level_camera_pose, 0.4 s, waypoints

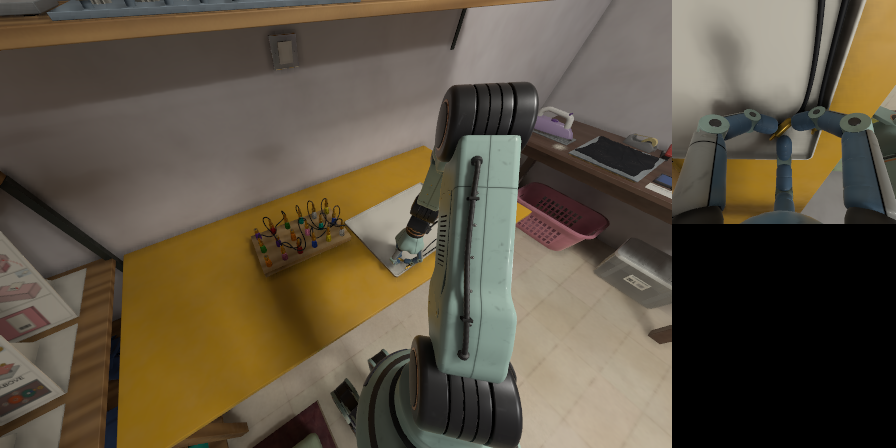R 234 703 439, -11 99 -9, 11 -7 -99, 18, tips 0 -16 132, 17 8 134, -14 8 133. Base. Head -34 49. Camera 713, 0 75 66, 100 0 0
R559676360489599491511493401018t500500500i500500500m500500500 B500500500 E500500

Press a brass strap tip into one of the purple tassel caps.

R558677359489599492509493401019i500505503m499500500
